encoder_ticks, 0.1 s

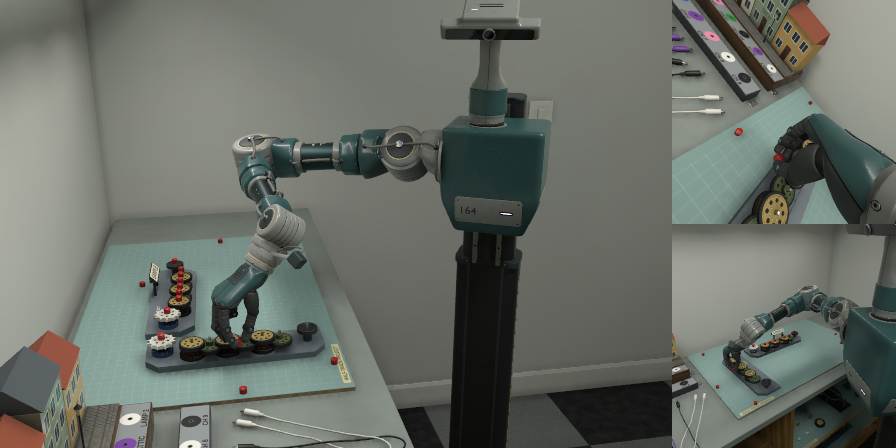R joints 32 85 -47 124 41 -75 86, 444 -383 78, 0 -1 -100, 77 -63 0, 7, tips 15 34 124, 24 58 126, 7 56 125, -10 41 62, -22 40 56. Torso joints 681. Base. Camera 1489 213 702, -89 -34 -32, -35 94 -1
2414,3019,1515,3461,2510,1193,3023,7,15,34,124,24,58,126,7,56,125,-10,41,62,-22,40,56,681,0,0,2048

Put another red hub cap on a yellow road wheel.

2407,3094,1520,3412,2571,1290,2970,0,15,38,123,23,56,125,6,53,124,-10,41,62,-21,40,56,681,0,0,2048
